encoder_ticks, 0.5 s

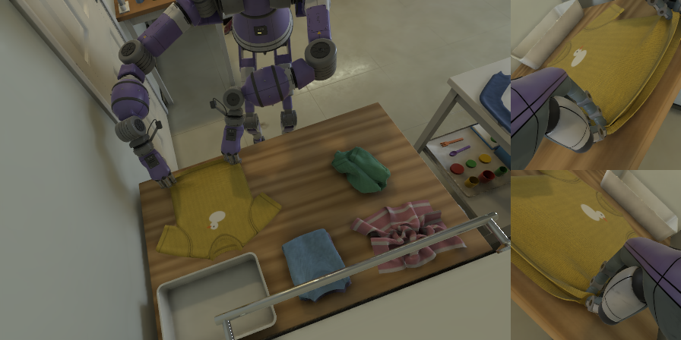R joints 98 55 -70 66 95 -49 -30, 639 -343 25, 1 0 -100, 85 53 1, 0, tips 17 45 121, 22 57 125, 4 53 124, -12 52 122. L joints 113 5 -98 85 42 -70 79, 564 -122 26, 2 0 -100, -98 21 -2, 0, tips 18 -45 122, 22 -58 125, 4 -52 123, -13 -52 122. Torso joints 330. Base. Camera 1108 54 872, -50 -10 -86, 1 99 -11
3162,2672,1251,2802,3130,1486,1708,0,17,45,121,22,57,125,4,53,124,-12,52,122,3328,2104,931,3011,2529,1257,2952,0,18,-45,122,22,-58,125,4,-52,123,-13,-52,122,330,0,0,2048

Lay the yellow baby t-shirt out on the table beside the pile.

3220,2669,1289,2803,3137,1436,1715,0,18,65,112,20,40,118,4,48,122,-12,51,122,3399,2144,961,3055,2552,1247,2927,0,19,-64,113,20,-41,118,4,-49,121,-13,-51,122,329,0,0,2048
